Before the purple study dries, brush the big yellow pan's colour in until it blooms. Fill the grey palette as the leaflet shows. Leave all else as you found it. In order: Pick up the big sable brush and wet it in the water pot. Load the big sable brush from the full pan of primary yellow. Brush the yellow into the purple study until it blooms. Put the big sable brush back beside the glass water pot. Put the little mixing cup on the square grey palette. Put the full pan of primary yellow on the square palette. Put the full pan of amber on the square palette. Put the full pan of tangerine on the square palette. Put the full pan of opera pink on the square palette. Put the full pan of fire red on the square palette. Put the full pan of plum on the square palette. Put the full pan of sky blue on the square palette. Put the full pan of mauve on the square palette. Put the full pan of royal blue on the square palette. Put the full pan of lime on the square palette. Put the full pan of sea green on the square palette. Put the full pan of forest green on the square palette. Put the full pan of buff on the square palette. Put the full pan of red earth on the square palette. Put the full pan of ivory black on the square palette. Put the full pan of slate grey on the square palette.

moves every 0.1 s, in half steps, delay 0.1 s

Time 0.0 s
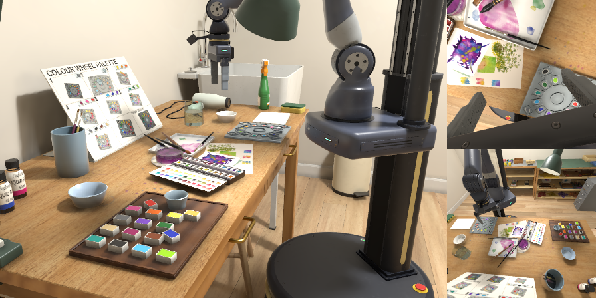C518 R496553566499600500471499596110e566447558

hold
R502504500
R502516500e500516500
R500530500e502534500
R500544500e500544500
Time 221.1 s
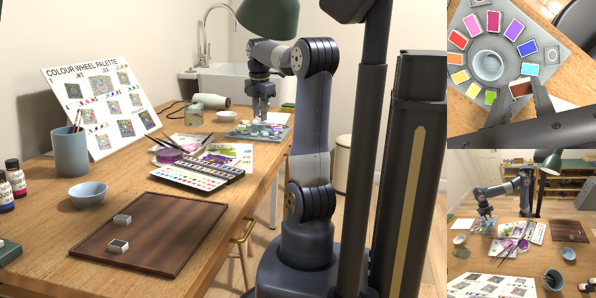C518 R534583582505599511556506417029e555524495

R575510582503510498500
R571516577503510498500
R563526568504510499500
R547532553504512499500
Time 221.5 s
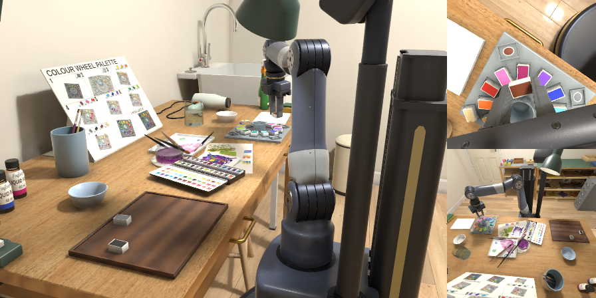C518 R550585599507599512550507414029e555526508

R527534532502510499500
R513526515502506499500
hold
R500502500
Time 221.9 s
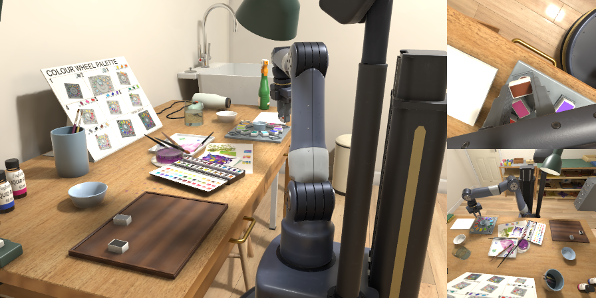C518 R557591607508599513544508410029e556528515

hold
hold
hold
R499500498
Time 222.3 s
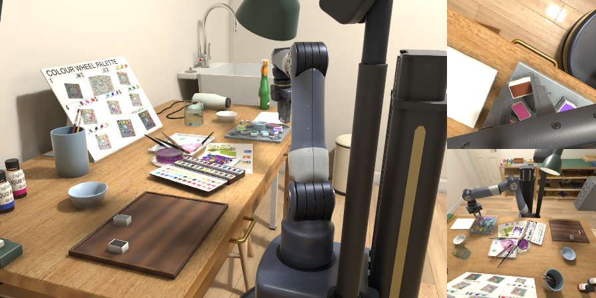C518 R557592607508599513544509410029e556528515

R498500497
hold
hold
hold
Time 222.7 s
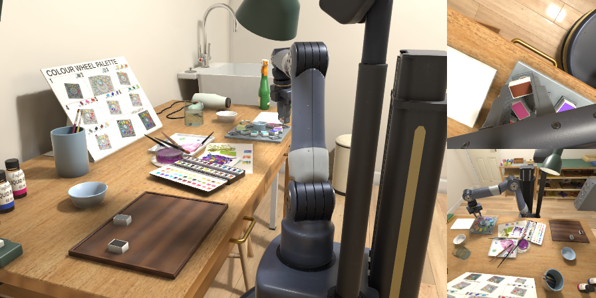C518 R557592607508599513544509410029e556528515

R500506500
R500512500499500498500
R500514500
R499512498
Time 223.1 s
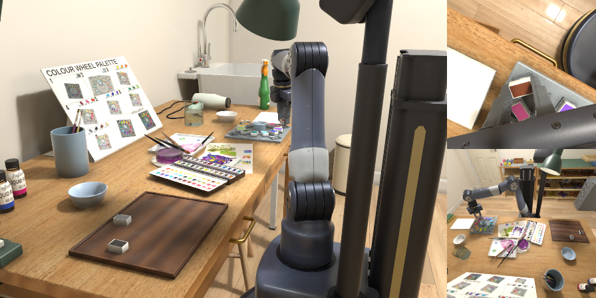C518 R557593607509599513544508410029e556528515

R499506496498500501500
R497502492497500502500
R498502494490500507500
R499504498485500510500
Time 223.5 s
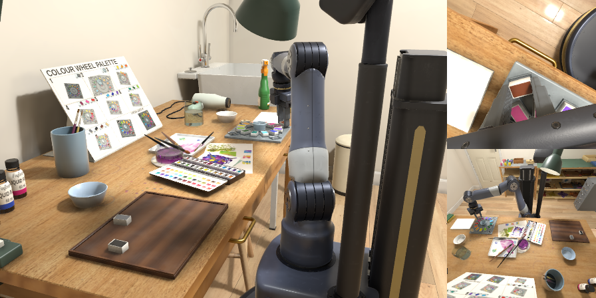C518 R557595606508599512544507410029e556528516

R501506502483500510500
R501508502487500509500
hold
R497504500498500501500
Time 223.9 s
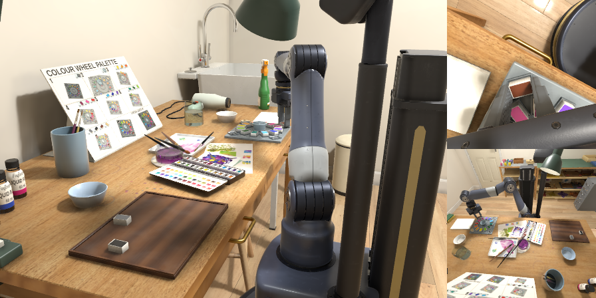C518 R557596607501600501543500410029e557530522

hold
hold
R500498500
hold
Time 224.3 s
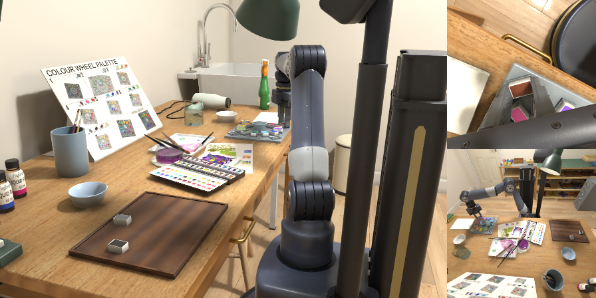C518 R557596607501600500543500410029e557530522

hold
R499500498
R499500498500500500510
R499500498500500500508
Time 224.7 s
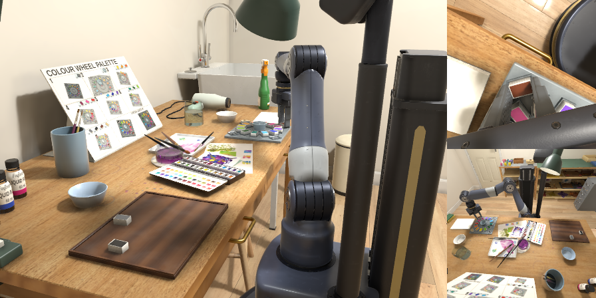C518 R557596607501600500543500410029e557530522

hold
hold
R500498500
R498480497500498500500
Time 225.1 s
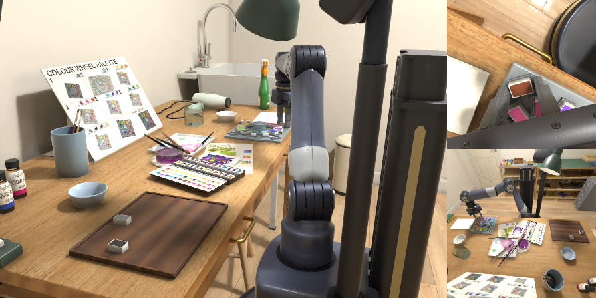C518 R557596607501600500543500410037e557530522

R493456493500496500500
R474446474500492500500
R451450449500490500500
R433462430500490500500
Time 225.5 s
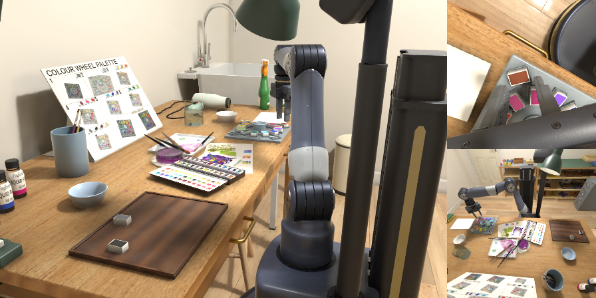C518 R555589604501600500546500411037e556529520

R426476423498490501500
R426488423498492501500
R427494424500492500500
R426498423500492500500
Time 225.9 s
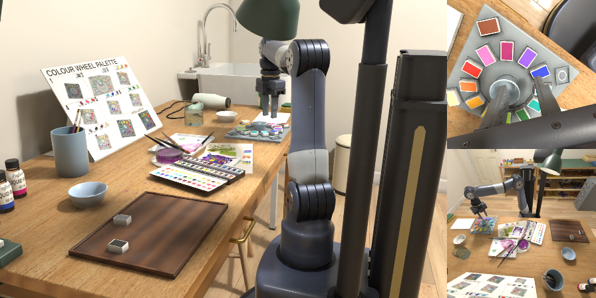C518 R539583588501600500553500415037e554525505

R425498421498492501500
R425500421498492501500
R426500423498490501500
R426500423498490501500
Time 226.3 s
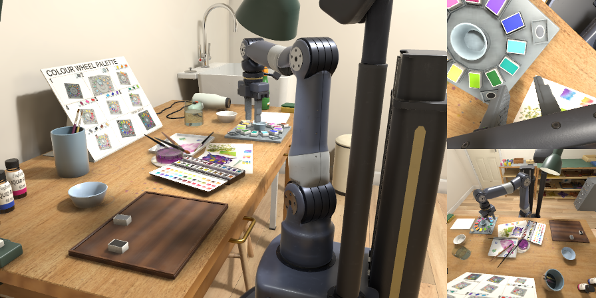C518 R523583571501600500558500418037e555524493

R426500423498492501500
R427500421500492500500
R428500419500490500500
R432500418498490501500
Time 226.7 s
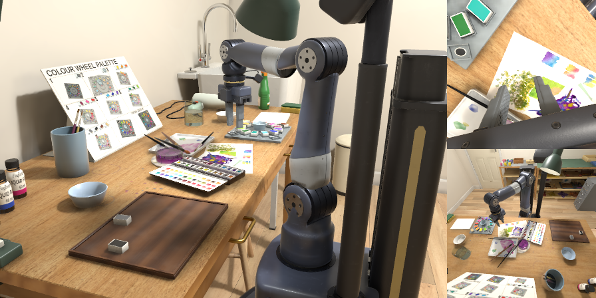C518 R507583554501600501563500423037e559524487

R434498417498492501500
R437500415498492501500
R441500412498490501500
R445500409498490501500
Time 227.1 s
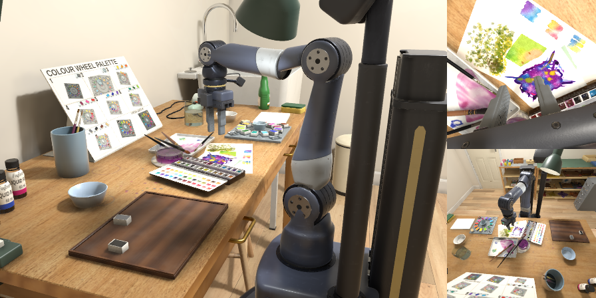C518 R493583535501600501569500427037e561524486

R448500405498490501500
R450500405498492501500
R452498401498492501500
R457500401498490501500
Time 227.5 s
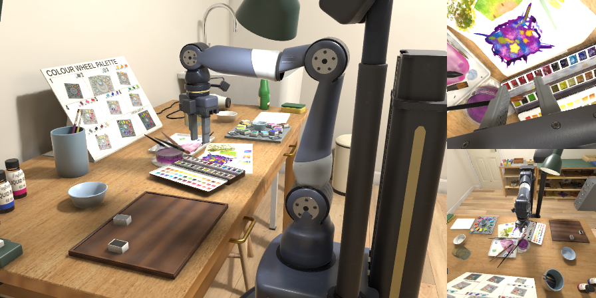C518 R482583515501600501574500432037e561524487

R461500400498490501500
R465500398498492501500
R468500395498492501500
R469500397498490501500
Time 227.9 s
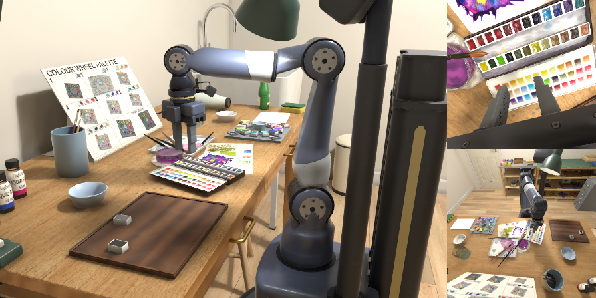C518 R474583492501600501578500438037e558524489

R471500396498490501500
R472500395498492501500
R472500395498492501500
R471500396498490501500
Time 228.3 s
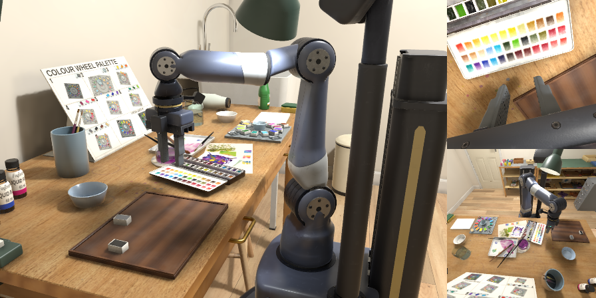C518 R468583470500600501582500443037e550524487

R471500396497490500500
R471500396497492500500
R472500395498492501500
R472500395500492500500
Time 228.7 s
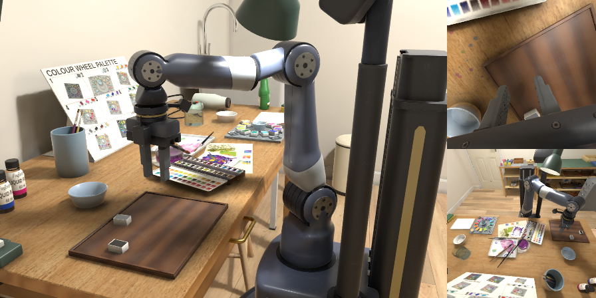C518 R462583447500600500586500449037e539526481

R472502395500492500500
R473506396498492501500
R475508398498492501500
R476516407498492501500
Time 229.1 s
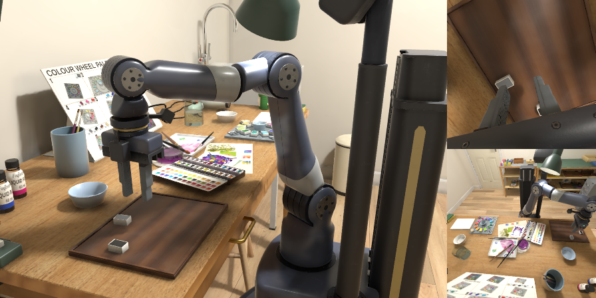C518 R457584424500600501589500454037e527531469

R478524417498490501500
R485530440497490500500
R493530469497492500500
R496520488
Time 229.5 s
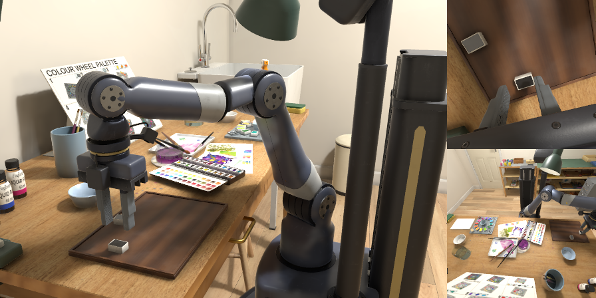C518 R452589406500600501592500461037e518539457

R499508496500498500500
hold
hold
hold
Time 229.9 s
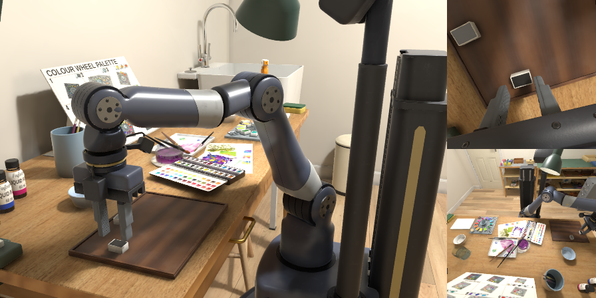C518 R452591404500600500593500463037e517540456

hold
R502498503
R503498505
hold
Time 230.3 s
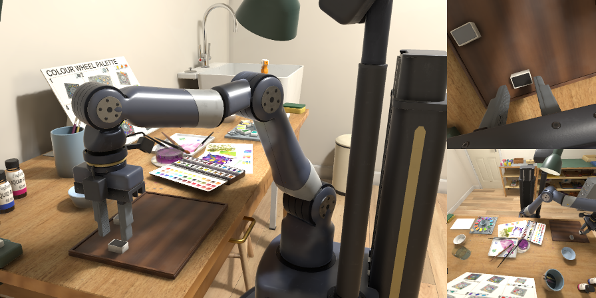C518 R452591404500600500593500463037e518539456

hold
R501512502
R501524502
R500526503
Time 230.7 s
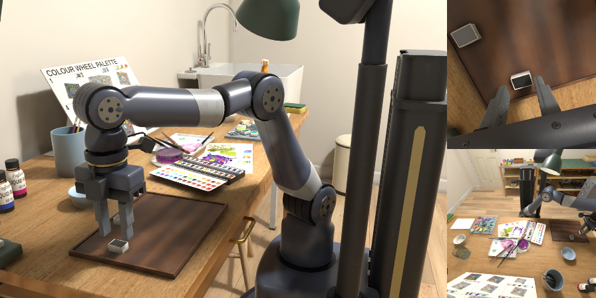C518 R452592404500600500593500463037e518539457

R502522503
R501512502
hold
hold
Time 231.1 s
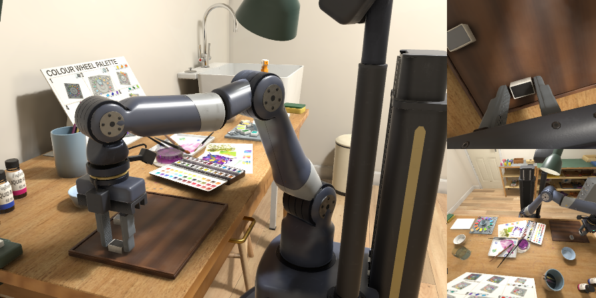C518 R452597404500600500593500463037e518539457

hold
R501498502498500501483
hold
hold
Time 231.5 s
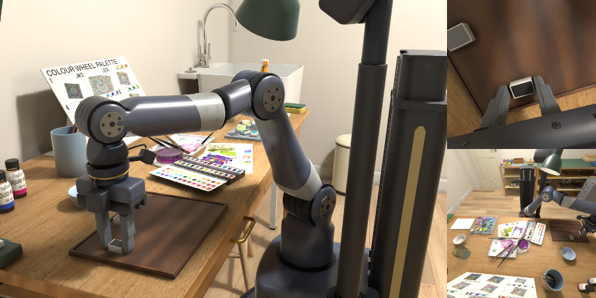C518 R452597404500600500593500463036e518539457

hold
hold
hold
R501488502500496500500
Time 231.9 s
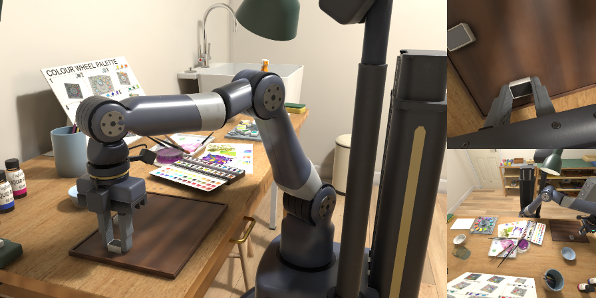C518 R452597404500600500593500463029e518539457

R501470502500492500500
R504458512503484500500
R508454526503472500500
R512458545503466500500
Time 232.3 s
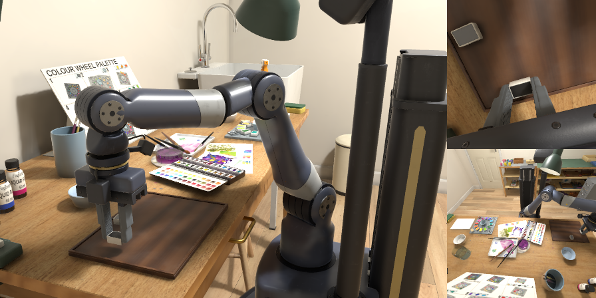C518 R452592405500600501595500469029e519538457

R518464568503464500500
R524472586503466500500
R529480597503466500500
R530488601502470499500
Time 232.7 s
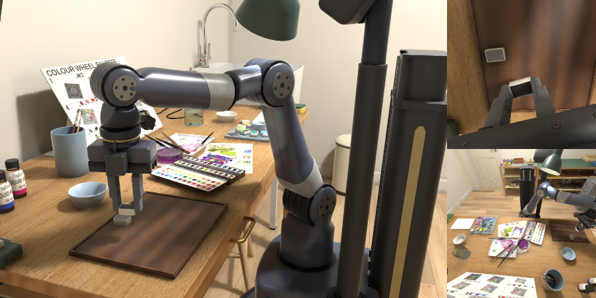C518 R456584419499600502600501495029e526532466

R529494604502472499500
R529496604503470500500
R528498602503466500500
R529498604503466500500
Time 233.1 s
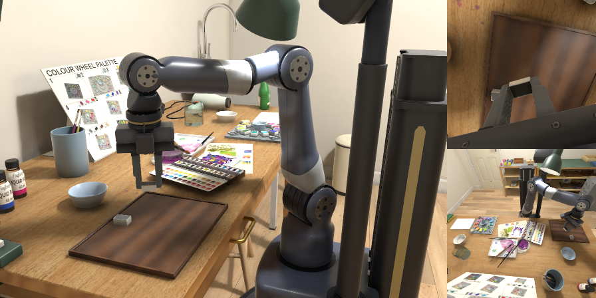C518 R462583441498600503598502518029e538526478

R531498606503466500500
R531498606503464500500
R528498602503466500500
R528498602504466499500
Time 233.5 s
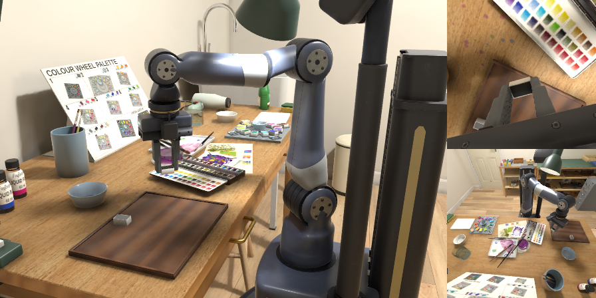C518 R468583464496600504590502543029e551524486

R529500604504466499500
R531500603503466500500
R531498603503466500500
R531498603504466502500
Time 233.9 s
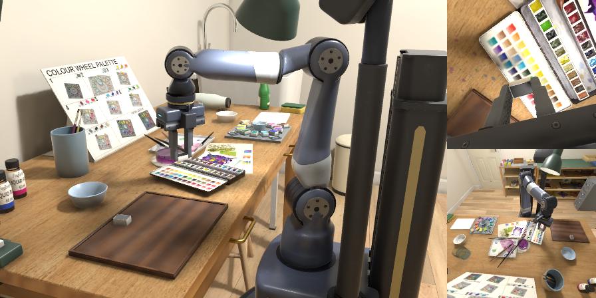C518 R474583486495600505576501565029e561524489

R531498603504466502500
R531498603503466500500
R530500601504466499500
R533500602504464499500
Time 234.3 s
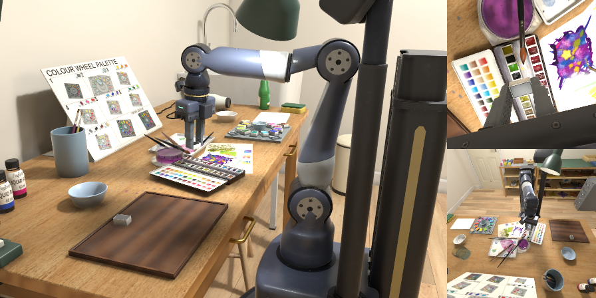C518 R481583509492600505557500582029e567524486

R534498601503464500500
R535498602504464502500
R535500602504464502500
R535500602504464499500
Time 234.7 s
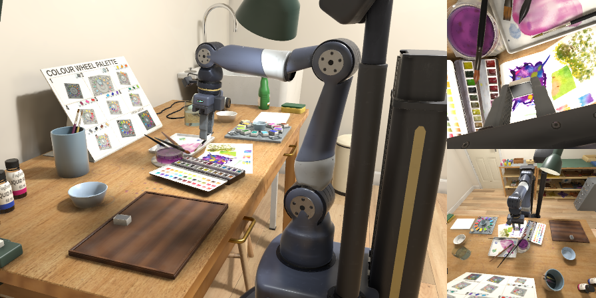C518 R488583530490599505533499594029e566524484

R535498602504464499500
R537498601503466500500
R538500603503470500500
R539504600503472500500
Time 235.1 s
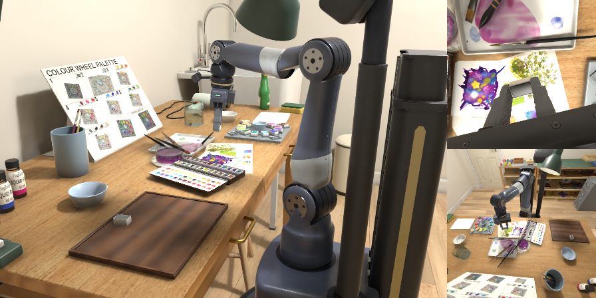C518 R496583552489599504507497600029e559524487

R539508600504470502500
R536514597506468501500
R532522587504466499500
R523526567503466500500
